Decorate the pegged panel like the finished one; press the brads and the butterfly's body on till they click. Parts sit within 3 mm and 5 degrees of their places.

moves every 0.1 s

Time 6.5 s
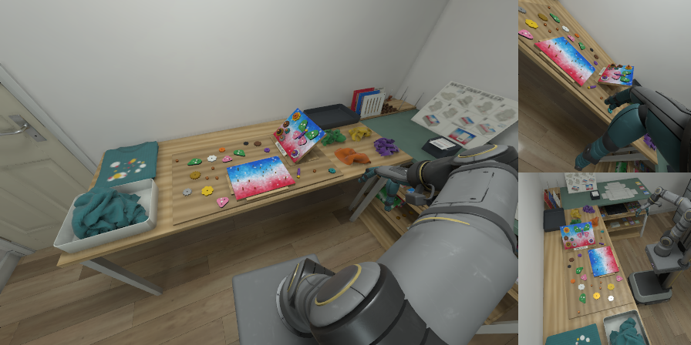C546 R579594324500600500475500597080t513490603i518589604m503590605e525549254

R500500501
R501502505500501500500t500506501i500494501m500494500
R502504511500504500500t500511501i500489501m500488500
R504509522500511500500t500511501i500488501m500488500
R507514533500520500500t500512500i500489500m500488500
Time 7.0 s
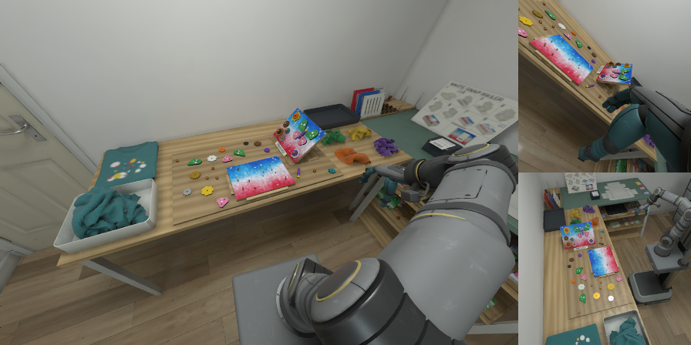C546 R579595327500600500480500598067t513499605i518578606m503579605e526549255

R509520544500527500500t500511500i500489500m500488500
R511523551500531500500t500505500i500498500m500498500
R512525556500526500500t501522498i500487499m500492499
R512526559500518499500t500504500i500497500m500497500
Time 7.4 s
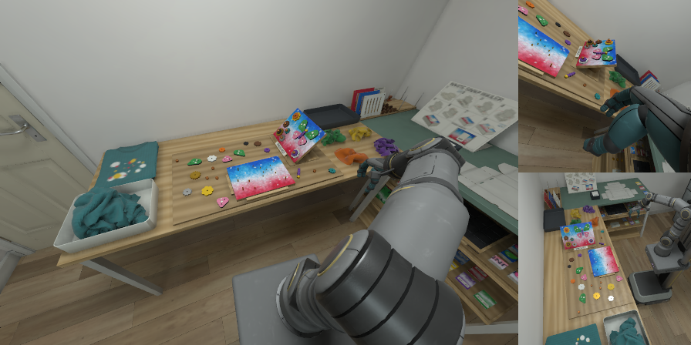C546 R582601341499600499509501600049t513509605i518570606m503571605e528547262

R512526560501510499500t501514498i500489499m500492499
R512526560t500494500i500503500m500500501
R512526560m500501500
R513527560
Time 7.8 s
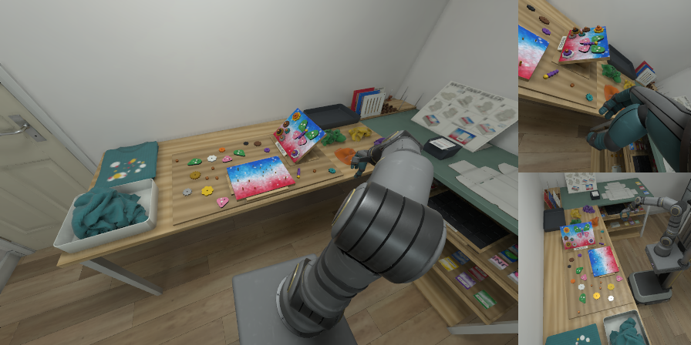C546 R587611363500600499521501598037t513516604i518565605m503566605e536547278

R512527560
R512528559
R512528559t500499500
R512528559
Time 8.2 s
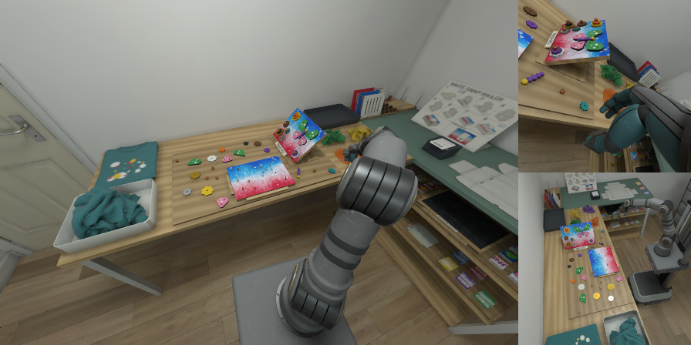C546 R589619381500600499520501598042t513512604i518567605m503567605e544552295

R513528559
R512529558
R511531555
R510532551
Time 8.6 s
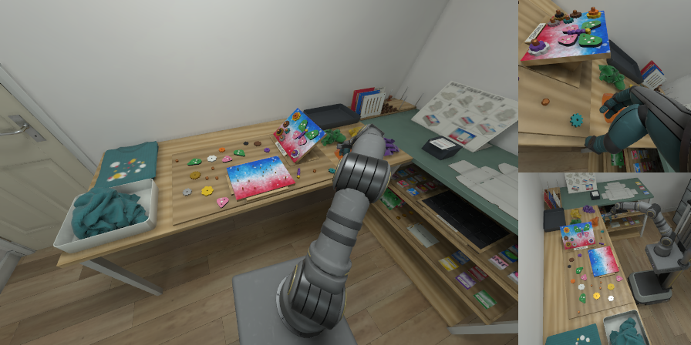C546 R593630403500600499520501598042t513512604i518567605m503567605e551565312

R509530541
R506526529
R504518516
hold
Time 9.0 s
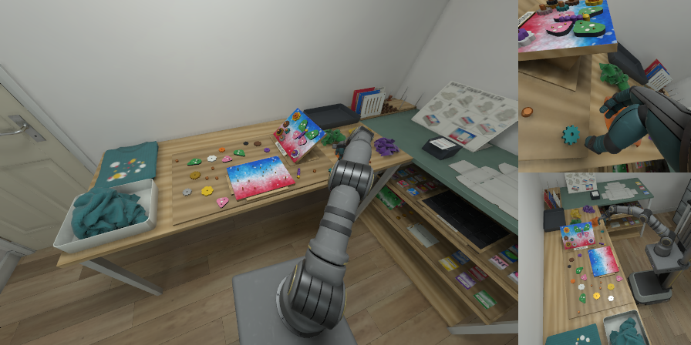C546 R596640416500600499521501598042t513512604i518567605m503567605e554580325

R501503502
hold
hold
hold
R500502500
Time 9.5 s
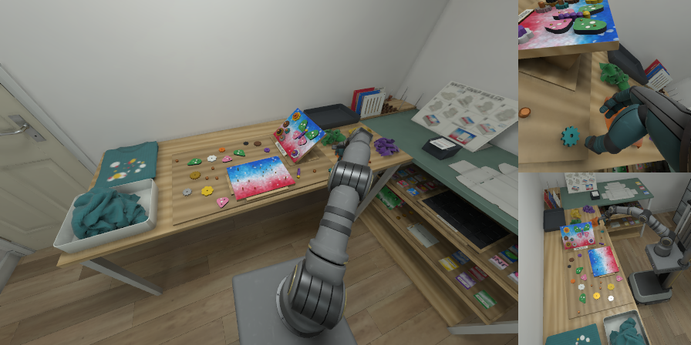C546 R596640415500600500520500598042t513512604i518567605m503567605e555579322

R500509500e501510500
R500519500e501520500
R499527500e501527500
R499530500e501529500
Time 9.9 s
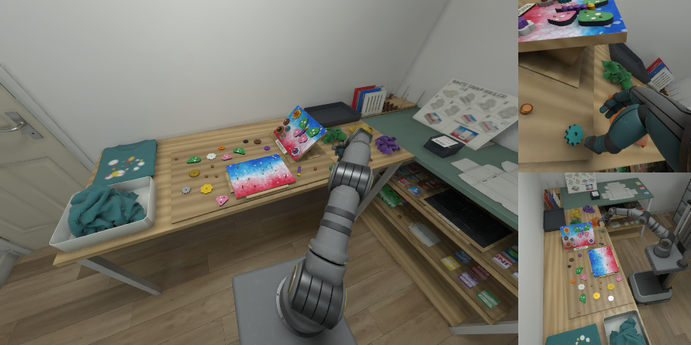C546 R598644415500600500521500598042t513512604i518567605m503567605e555582323

R500529500e500529500
R500523500e500526500
R500513500
hold
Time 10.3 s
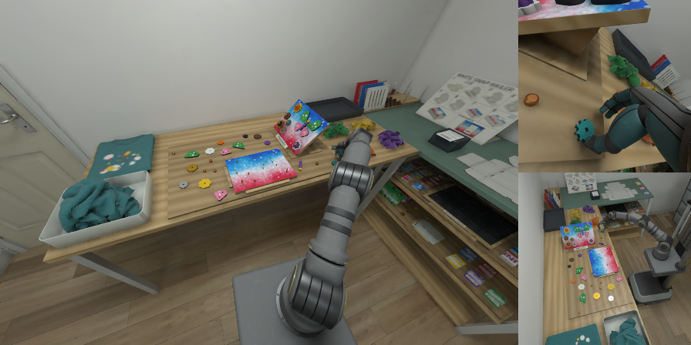C546 R593640415500600500522500598042t513512604i518567605m503567605e550579323

hold
hold
R500502500
R500504500
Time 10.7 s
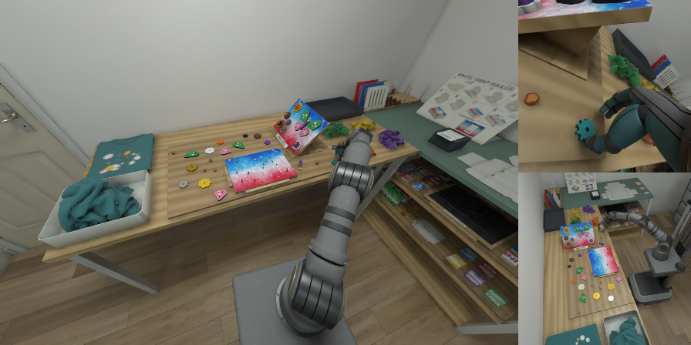C546 R600642413500600500521500598042t513512604i518567605m503567605e558580321

R500506500
R499507500
R499507500500501500500
R500507500
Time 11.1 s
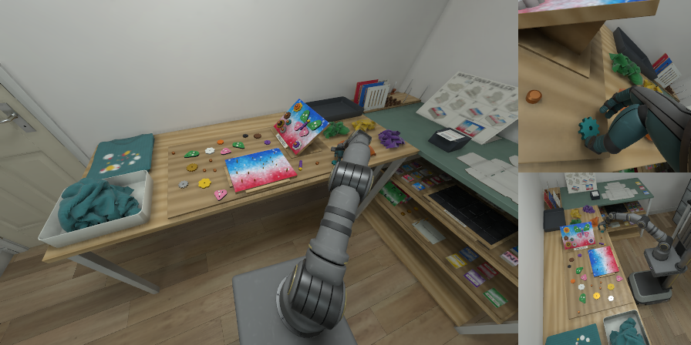C546 R600644413500600500521500598042t513512604i518567605m503567605e558581321

R500507500
R500507500
R500506500
R500506500
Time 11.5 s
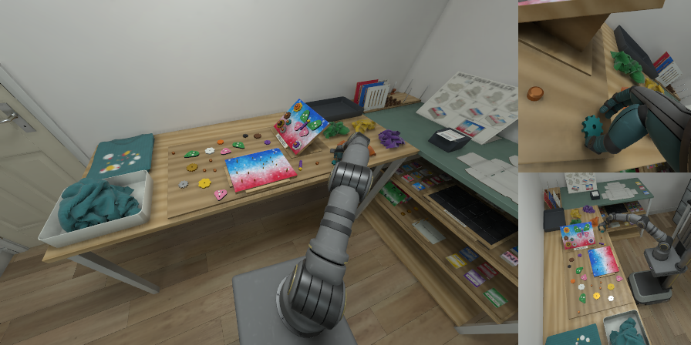C546 R600647413500600500522500598042t513512604i518567605m503567605e559582321

R500507500
R500507500
R500507500
R500505500
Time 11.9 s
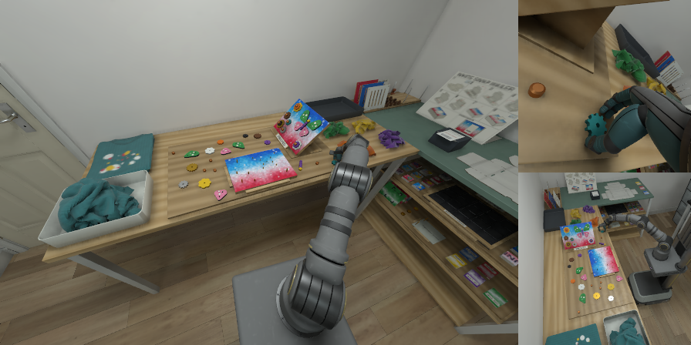C546 R600649413500600500522500598042t513512604i518567605m503567605e559582322

R500505500
R500504500
R500504500
R500500500
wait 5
Rt500503500i500497500m500497500
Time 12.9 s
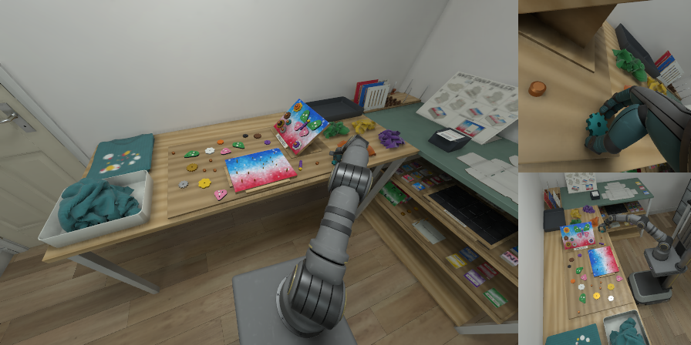C546 R600650413500600500522500598042t513512604i518567605m503567605e559583322

Rt500505500i500495500m500495500
hold
Rt500504500i500495500m500495500
R499500500t500504500i500495500m500496500
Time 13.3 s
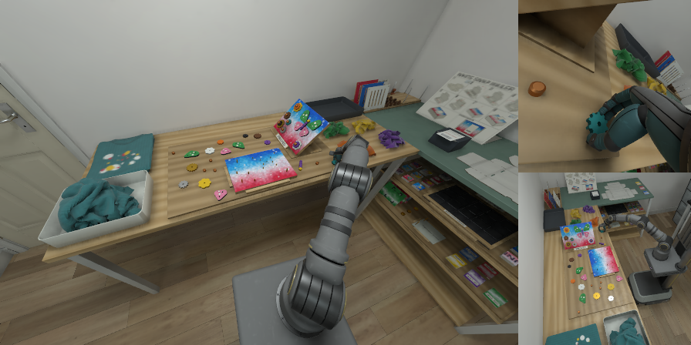C546 R600650413500600500522500598034t513516604i518563605m503562605e559583322

Rt500499500i500495500m500495500
Rt500503500i500497500m500499500
Rt500511498i500494498m500498499
Rt501519495i500490497m500497498
Rt501519495i499489497m500495498
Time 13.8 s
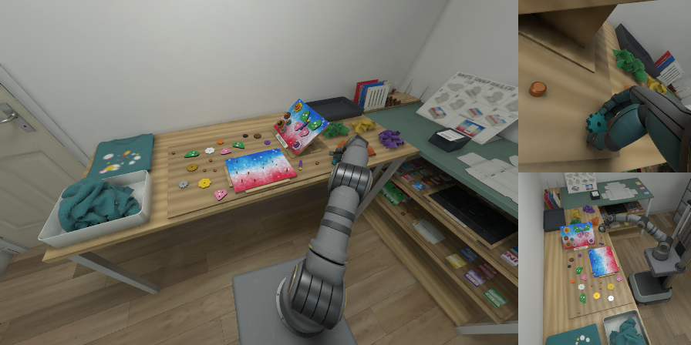C546 R600650413500600500522500598030t513518604i518561605m503560605e559583322

R500498500t502519495i499488497m500493498
R499492500i499487497
R496484499
R486472497500498500500
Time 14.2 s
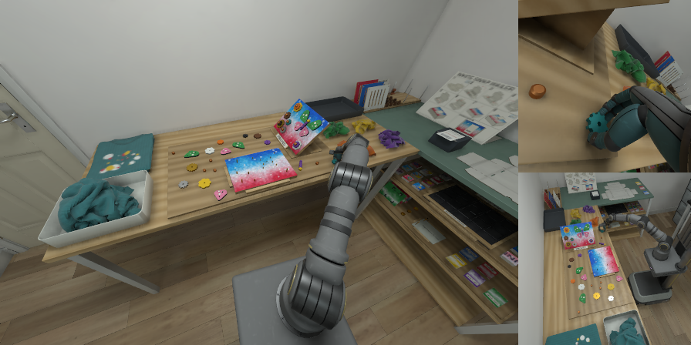C546 R600648413500600500522500598029t513518604i518561605m503560605e558582321

R474465495500496500500
R458468492500493500500
R446477489500491500500
R438487487499490500500
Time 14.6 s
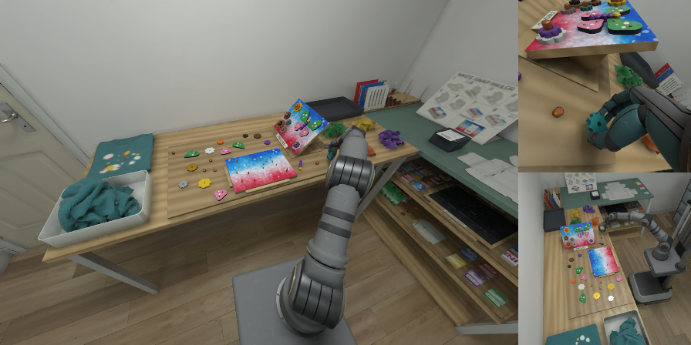C546 R588637411500600501515499599029t513518604i518561605m503559605e552571316

R435494486499490501500
R434498487499490501500
R435500487500490501500
R435501487500491500500
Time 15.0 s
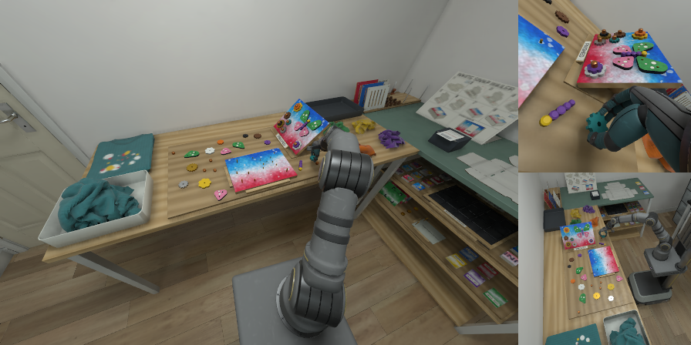C546 R565636406500600500503500600029t513518604i518561605m503559605e544562310

R435502486500491500500
R435502486499492500500
R435502487499492500500
R435501487499493500500
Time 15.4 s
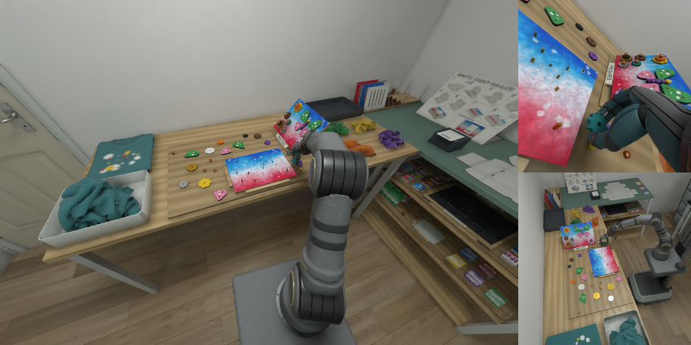C546 R543637401500600500493500600029t513518604i518561605m503559605e537558305

R435501487500493501500
R435500487500493501500
R436500487500493501500
R435500487500493500500
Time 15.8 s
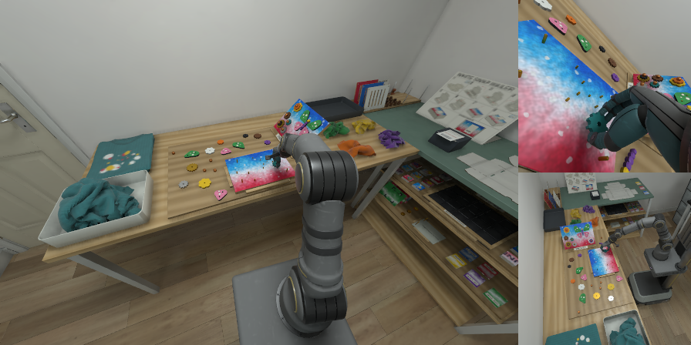C546 R520637397500600500485500599029t513518604i518561605m503559605e530556301

R436501487500494500500
R438502487500494500500
R443503488500495500500
R455506491500496501500
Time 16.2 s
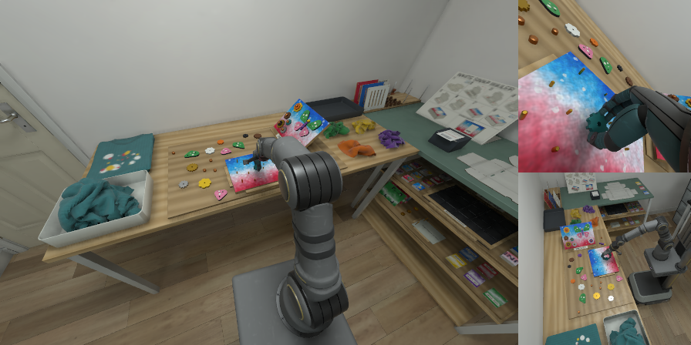C546 R498638392500600500478500597029t513518604i518561605m503559605e523555299

R469507494
R484505497
hold
hold
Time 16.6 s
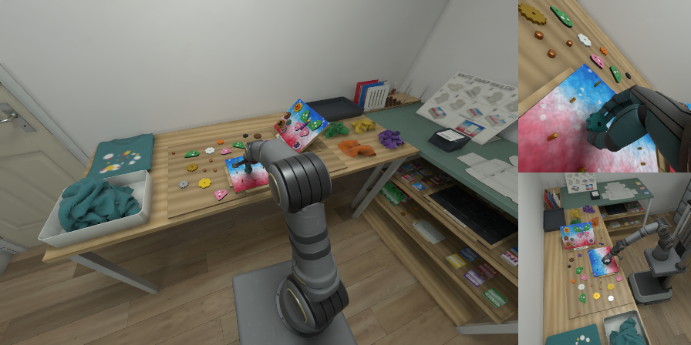C546 R490639390499600500476500597029t513518604i518561605m503559605e519556299

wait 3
Rt500519495
hold
hold
R501500501
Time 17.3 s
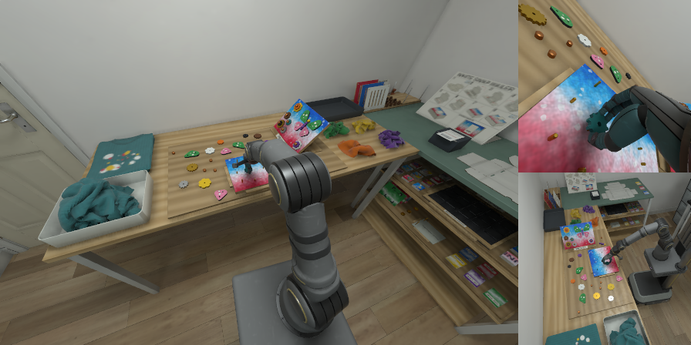C546 R490639390499600500476500597029t512518604i518561605m503560605e519556299

R502502501500499499500
R502504501500498500500
R502506501500498500500
R501507501
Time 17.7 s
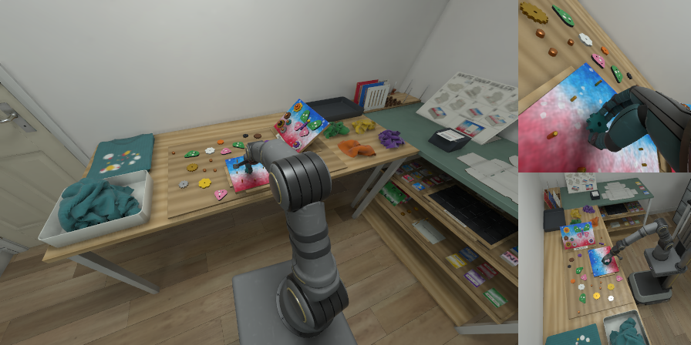C546 R491641391500600500474500597029t512518604i518561605m503560605e520556300

R501507500
R500506500
R501507500t503519495
R500508500
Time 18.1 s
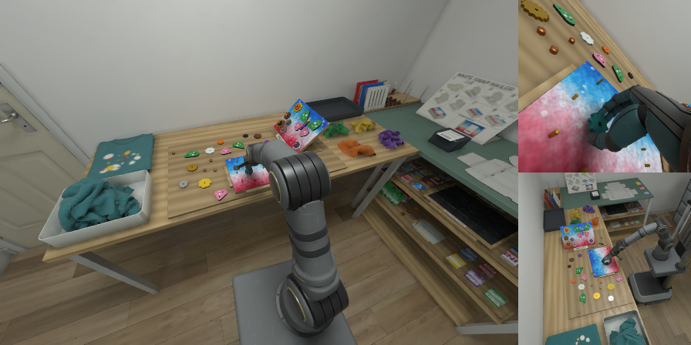C546 R491642391499600501474499597029t512518604i518561605m503560605e520557301

R500499500
hold
hold
hold
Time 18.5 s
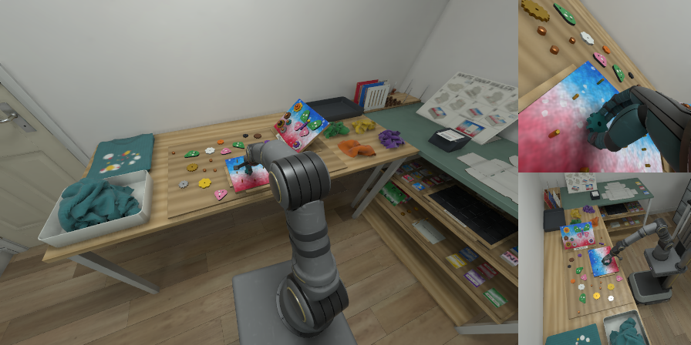C546 R491642391500600500474500597029t513518604i517561605m503559605e520557301

hold
hold
R501501500
R501503500
R501506500
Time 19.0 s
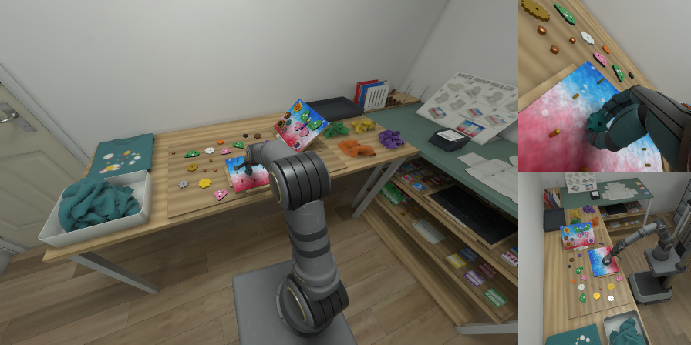C546 R491643391500600500474500597029t513518604i517561605m503559605e520557301

R501507500
R501507500
R501507500
hold
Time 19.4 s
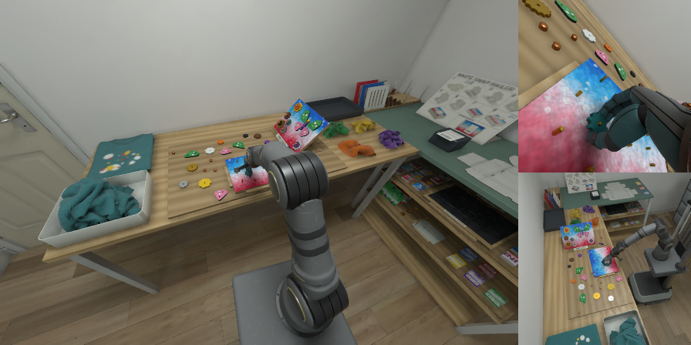C546 R491645391500600500474500597029t513518604i517561605m503559605e519558302

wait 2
Rt500510498i500494499m500497499
Rt501500500i500499500m500499500
Rt500499500i500501500m500501500
Rt500499500i500502500m500502500
R500498500t500499500i500502500m500503500
R500495500t500497500i500503500m500503500
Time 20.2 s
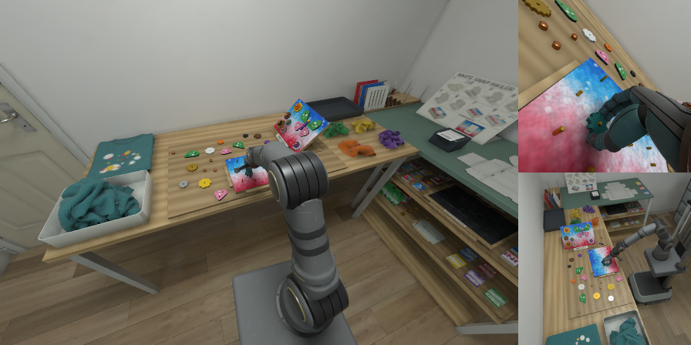C546 R491645391500600500474500597033t513516604i518563605m503561605e519558302

R498486500t500493500i500507500m500507500
R493478499500499500500i500506500
R476475496500495500500t500496500i500503500
R457477493500491500500m501502500
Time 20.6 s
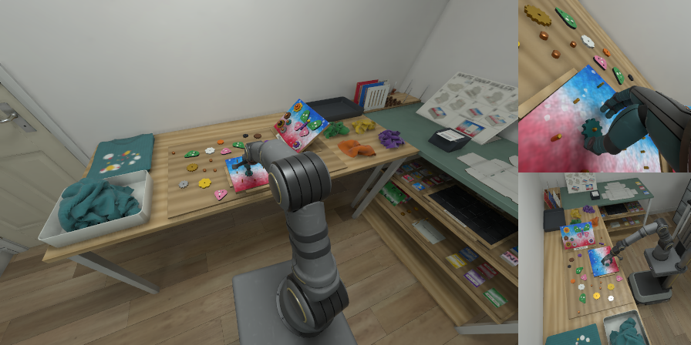C546 R488639390500600500472500596046t513510604i518569605m503568605e519556299

R442486490500488500500
R435494489500487499500
R432500488500488500500
R431504488499488500500
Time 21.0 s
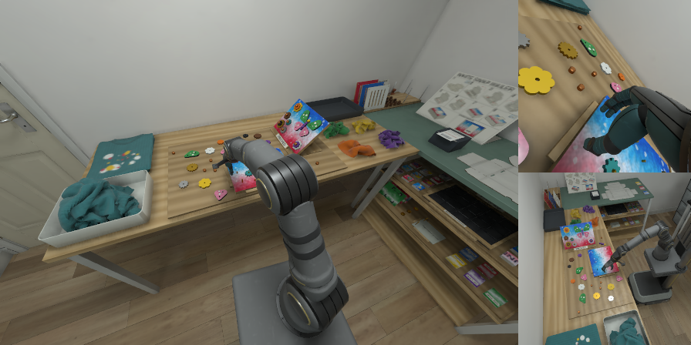C546 R467636386501600500459500591047t513509604i518569605m504569605e513558300

R430505488500489500500
R431506488500490500500
R431505487500491501500
R432506487500491501500
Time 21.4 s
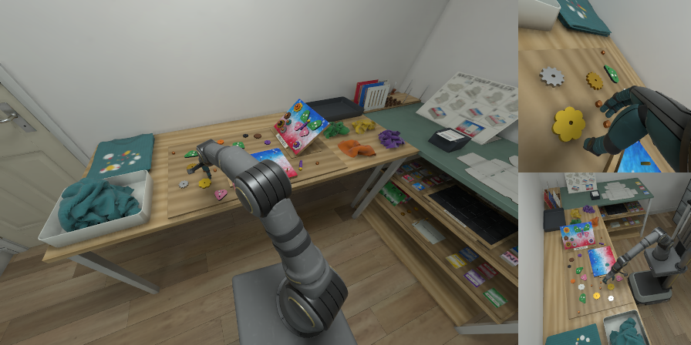C546 R442638382501600500448501585047t513509604i518569605m504569605e503565302

R433508488500491501500
R437510489500492501500
R452513491
R468514494500497500500
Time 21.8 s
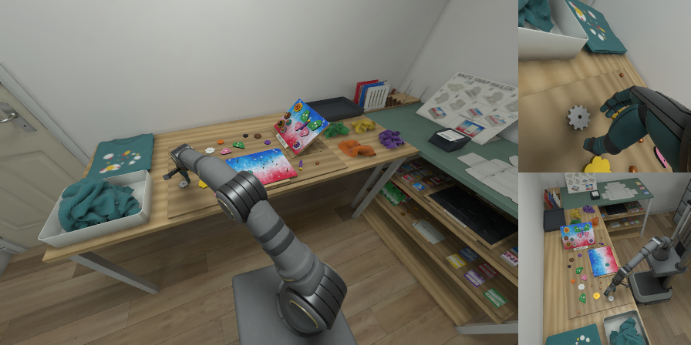C546 R421641378501600499440501580047t513509604i518569605m504569605e493576305

R485510497
R494505499
hold
hold
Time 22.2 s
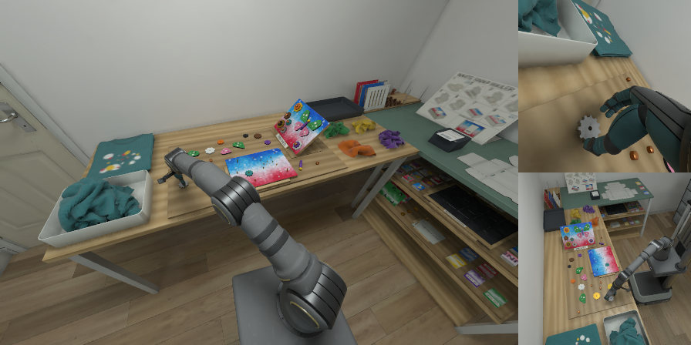C546 R416644377501600499439501579047t513509604i518569605m504569605e490580306

hold
R501503500501500501500
R501506500
R501510500501501501500
R501512500
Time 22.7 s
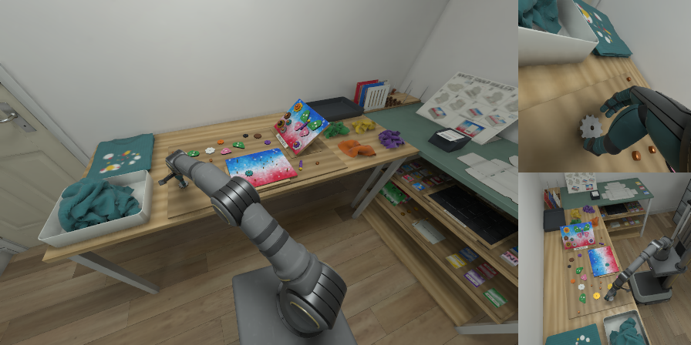C546 R416646377500600500439500579047t513509604i518569605m504569605e490580306

R501512500
R501509500
R501506500
R501504500
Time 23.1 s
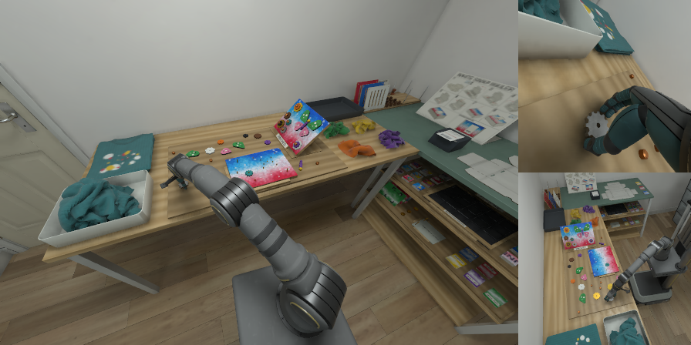C546 R416650377500600500440500580047t513509604i518569605m504569605e489581306

hold
hold
Rt500504500i500497500m500498500
R501501501t500506500i500495500m500495500
hold
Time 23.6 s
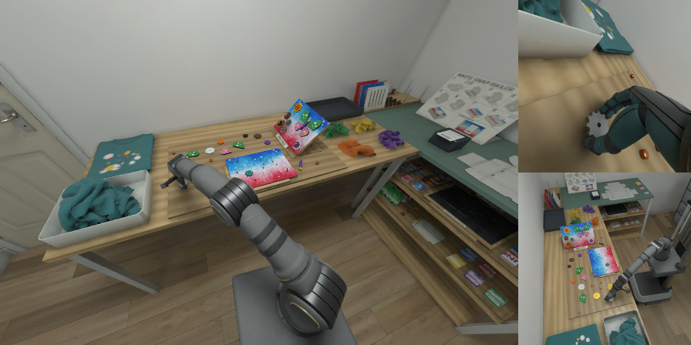C546 R416650377500600500440500580044t513510604i518567605m504567605e489581306

Ri500495500m500495500
Rt500505500i500495500m500496500
Rt499500500i500495500m500496500
R501501500t500501500i500499500m499500500
Rt500509499i500496499m500499499
Rt501517497i500492498m500497499
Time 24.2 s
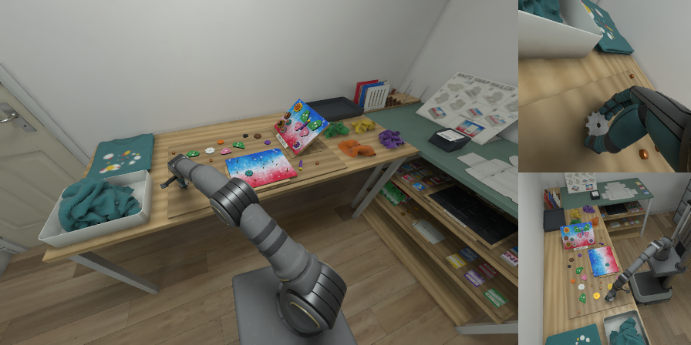C546 R416650377500600500440499580038t513512604i518563605m503563605e489581306

Rt501521496i500488498m500494499
R500499501t501519496
R501493501t501520496i499487497m500493498
R504484501i499487497
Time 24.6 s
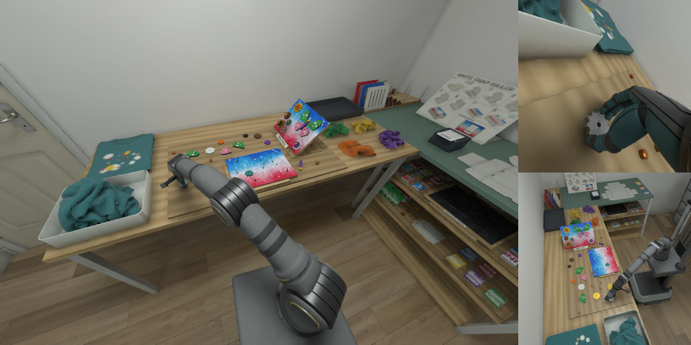C546 R417649377500600500440500580035t513514604i518563605m503562605e489581306

R514470501
R527462501t502520496
R544466501
R557477502500501500500
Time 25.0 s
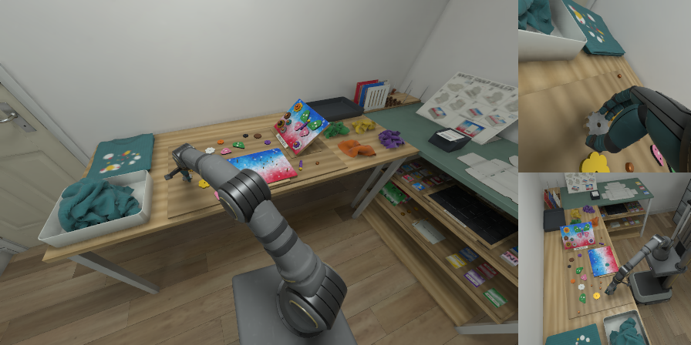C546 R427638378500600501440499580035t513514604i518562605m503561605e496572304

R566489502500507500500
R569497502499515500500
R570501502499525500500
R570502503499531500500
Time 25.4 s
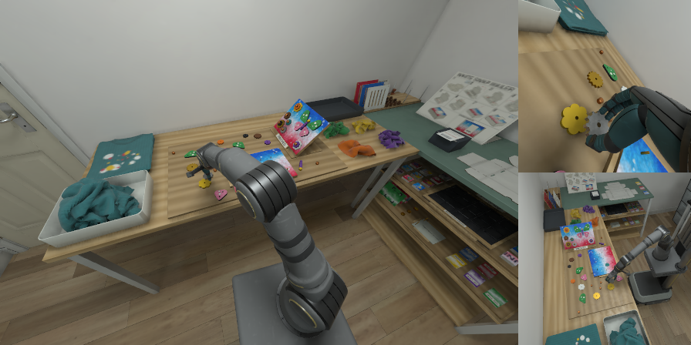C546 R450637378499600500456499590035t513514604i518562605m503561605e506561298

R570502503500536500500
R570502503500538499500
R570501503500540499500
R570500503500539499500
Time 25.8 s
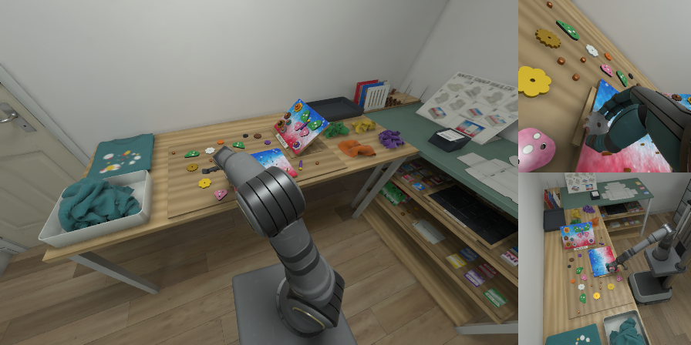C546 R474637379499600500500500600035t513514604i518562605m503561605e507556290

R569501503500538500500
R564502503500536500500
R551505503500529499500
R536507502500521499500
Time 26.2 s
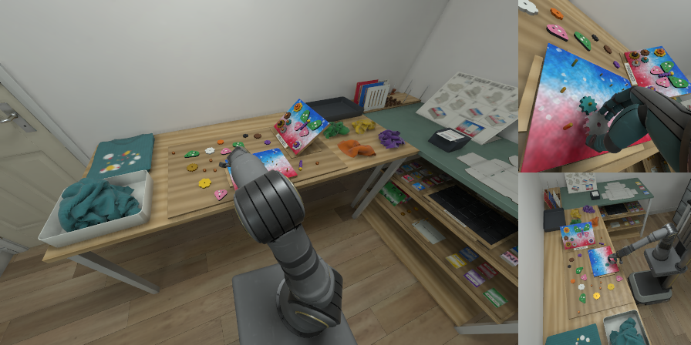C546 R493638380499600500535500594035t513514604i518562605m503561605e506556287

R519506502
R509503501
hold
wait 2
R501501501500501500500
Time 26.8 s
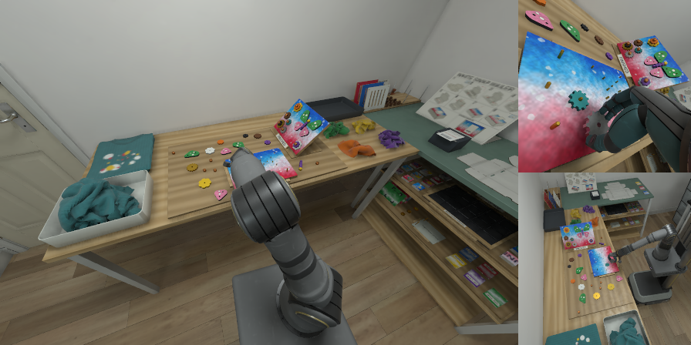C546 R498640380500600500544500590035t513514604i518562605m503561605e505557288

R502503501
R502505500
R502506500
R501506500
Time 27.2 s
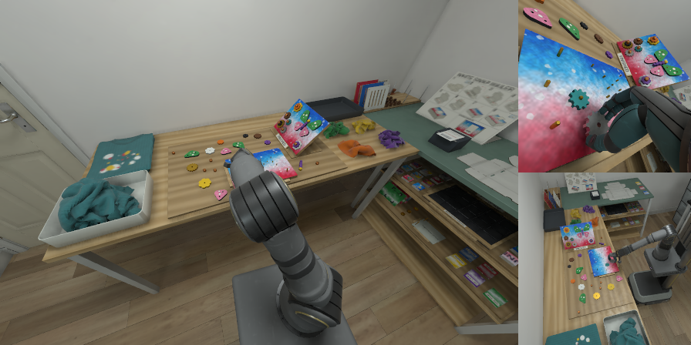C546 R498641380500600500545500589035t513514604i518562605m503561605e505557288

R501507501
R500507501
R501507501
R501506500
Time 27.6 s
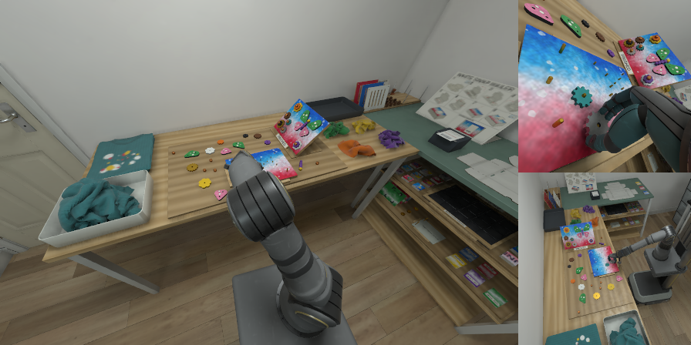C546 R498643380500600500545500589035t513514604i518562605m503561605e503558289

R501506500
R501505500
hold
R501500500
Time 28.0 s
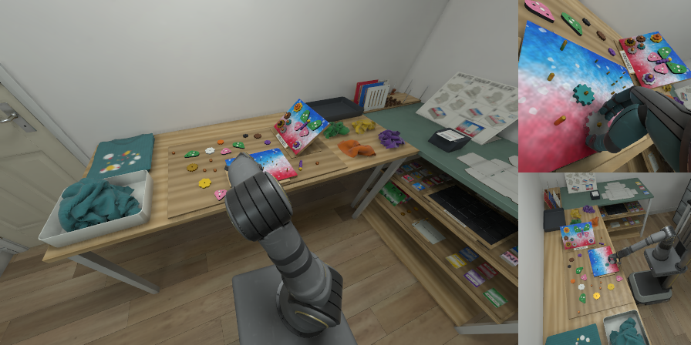C546 R498645380499600500545500589035t513514604i518562605m503561605e503559289

hold
R500500501
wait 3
Rt501518497i499488498m501495499
Rt500508499i500495499m500498500
Rt500499500i500501500m499500500
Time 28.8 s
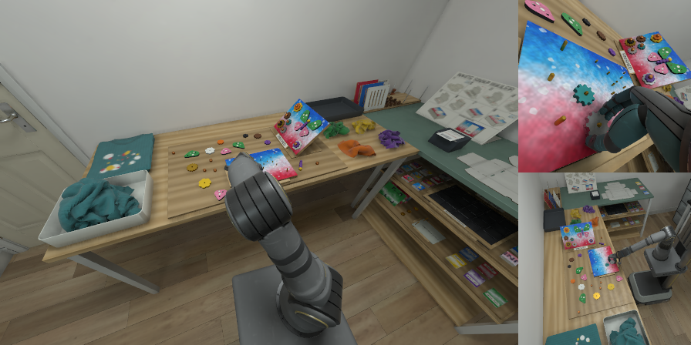C546 R498645380500600500545500589037t513513604i518563605m503562605e503559289

Rt500499500m500501500
R501498500t500499500i500502500m500502500
R501494500t500498500i500502500m500502500
R499486500t500497500i500504500m500504500
R495479501500498500500t500492500i500509500m500510500
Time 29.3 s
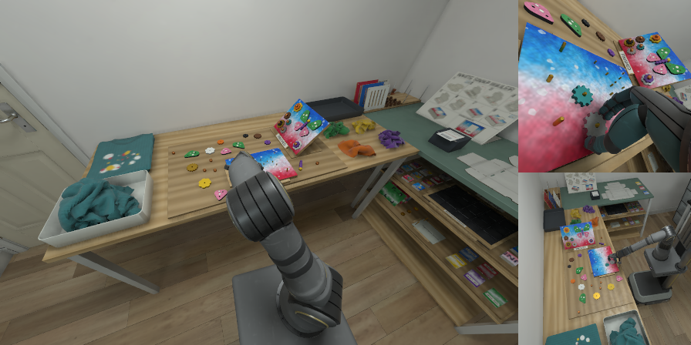C546 R498643380499600500545500589042t513510605i518566605m503565605e504558288

R480477500500488500500t500492500i500510500m500511500
R464479500500477500500
R449487500500469500500m501504500
R440495500500465500500t500499500
